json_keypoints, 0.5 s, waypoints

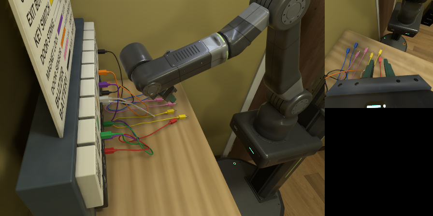R 523 -60 150, -53 -24 -81, -42 91 0, 28. Camera 746 486 643, -26 -69 -68, -96 29 7
{"arm": {"points": [587.3, -30.9, 247.7, 533.5, -81.8, 150.3, 513.4, -38.4, 150.5]}}

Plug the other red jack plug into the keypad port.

{"arm": {"points": [574.7, -40.8, 144.0, 517.8, -87.6, 46.4, 500.6, -43.1, 46.7]}}
